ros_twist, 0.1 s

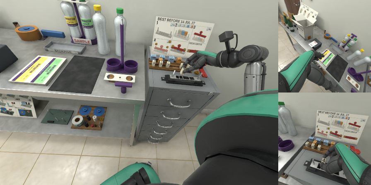R 385 -462 932, 31 43 -85, 83 -55 2, 5, tips 15 34 124, 16 63 125, 7 45 63, -10 43 55, -22 42 51. L 491 172 1191, 11 -73 -68, -88 -38 27, 96, tips 15 12 123, 21 -106 124, 4 -106 125, -13 -107 122, -28 -104 102. Base. Head -31 40. Camera 159 -44 1222, 51 -39 -76, -50 -86 10

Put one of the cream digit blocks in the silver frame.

right_twist: {linear: {x: -0.008, y: 0.003, z: -0.005}, angular: {x: 0.00, y: 0.00, z: 0.00}}
right_gripper: {position: 0.000}
right_thumb: {thumb_x: 0.000, thumb_y: 0.000, thumb_z: 0.000}
right_index: {index_x: 0.000, index_y: 0.000, index_z: 0.000}
right_middle: {middle_x: 0.000, middle_y: 0.000, middle_z: 0.000}
right_ring: {ring_x: 0.000, ring_y: 0.000, ring_z: 0.000}
right_little: {little_x: 0.000, little_y: 0.000, little_z: 0.000}
left_twist: {linear: {x: 0.000, y: 0.000, z: 0.000}, angular: {x: 0.00, y: 0.00, z: 0.00}}
left_gripper: {position: 0.096}
left_thumb: {thumb_x: 0.000, thumb_y: 0.000, thumb_z: 0.000}
left_index: {index_x: 0.000, index_y: 0.000, index_z: 0.000}
left_middle: {middle_x: 0.000, middle_y: 0.000, middle_z: 0.000}
left_ring: {ring_x: 0.000, ring_y: 0.000, ring_z: 0.000}
left_little: {little_x: 0.000, little_y: 0.000, little_z: 0.000}
cmd_vel: {linear: {x: 0.000, y: 0.000}, angular: {z: 0.00}}
head: {pan: 0.00, tilt: 0.00}
